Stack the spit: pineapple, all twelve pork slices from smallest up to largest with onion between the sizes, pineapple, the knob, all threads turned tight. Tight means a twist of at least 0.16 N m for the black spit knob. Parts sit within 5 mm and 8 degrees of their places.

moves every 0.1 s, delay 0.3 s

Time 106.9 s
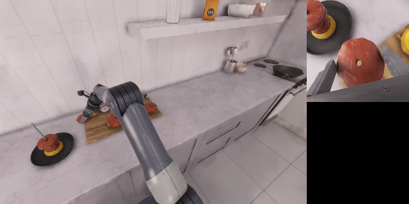C540 R395641383436577492488500599079e481564327

R465462470
R460468467
R459478466
R461489467
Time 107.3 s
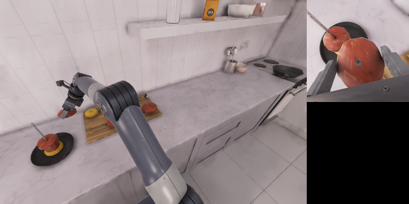C540 R382620372436577492488500599079e478560319

R466499470
R475506478
R484508485
R493505492
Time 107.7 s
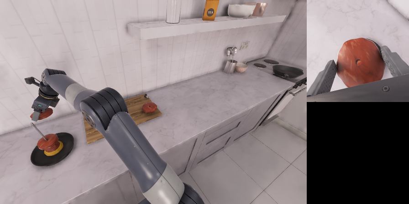C540 R364611358436577492488500599079e470563313

hold
hold
hold
hold
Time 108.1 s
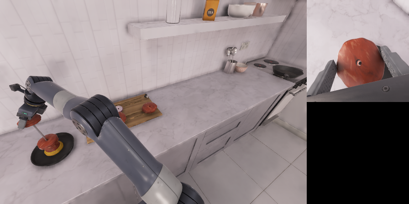C540 R356614351436576492488500599079e465566311

hold
hold
R503499500
hold
R502498500
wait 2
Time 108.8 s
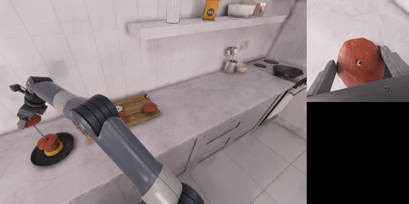C540 R356614351436576492488500599079e465566311

hold
R501501499
R501504499500499500500
R501506499
R501507499
R502511499
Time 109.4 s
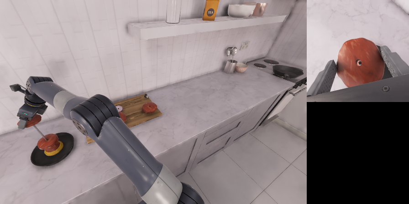C540 R356614351436576492488500599079e465566311

R502517499
R502526500
R502534500
R502537499
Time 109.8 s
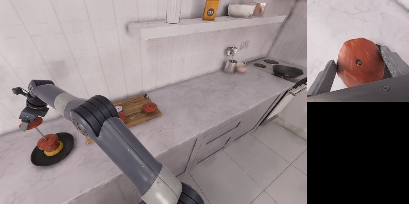C540 R356618351436577491487500599079e465567311

R502537499
R502534499
R502530499
R502523500
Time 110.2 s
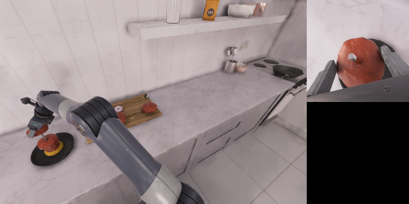C540 R356633351436576491487500599079e463569312

R502518500
R502513500
R502507499500501500526
R502502499
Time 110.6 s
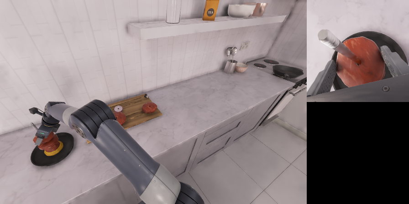C540 R356646351436576491487500599079e461573314

hold
R501499500
hold
hold
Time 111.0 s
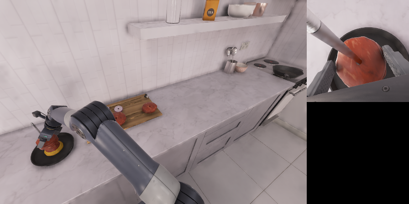C540 R356651351436576492487500599089e460574314

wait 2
R504494500
R507487500
R511478501
R515474502500500500478
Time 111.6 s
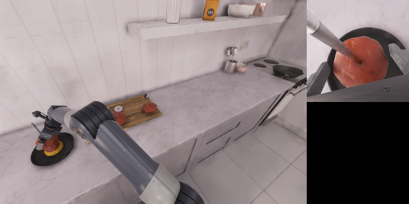C540 R356651351436576492487500599105e460575314

R520472509500502500500
R524474518500504500500
R529481532500507500500
R534490545500509500500
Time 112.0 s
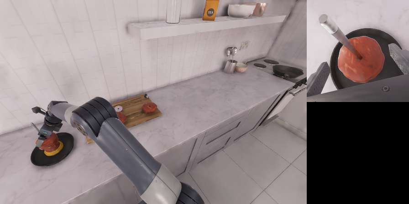C540 R360643351436576492488500599105e464569313

R534498551500510500500
R533504553500510500500
R530508552500511500500
R530510553500512500500
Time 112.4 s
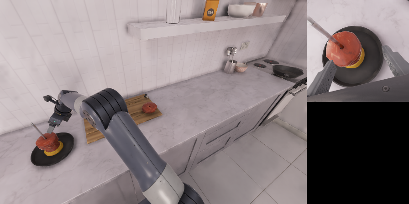C540 R371635365435576498497500600083e472563316

R530512553501512500500
R529514553501512500500
R529516554500512500500
R527518552500511500500
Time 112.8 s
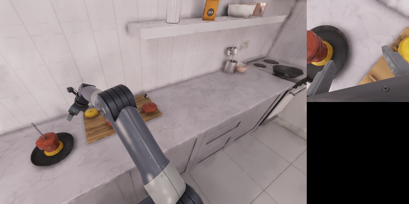C540 R385638388436576509514501599083e477566325

R526520551501511500500
R525522550501510500500
R521523544500509500500
R516524536500507500500
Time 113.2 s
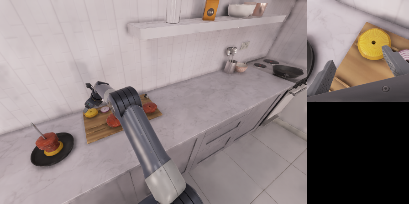C540 R396646412439577519531501595083e480575336

R509522525501505500500
R503519514501504500500
R501510505
hold
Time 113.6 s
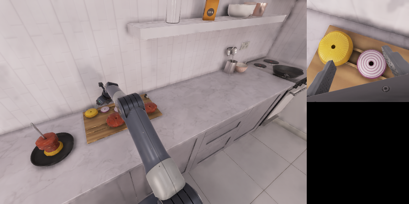C540 R405656432442577527543500590083e481590346

hold
hold
R501499500
hold
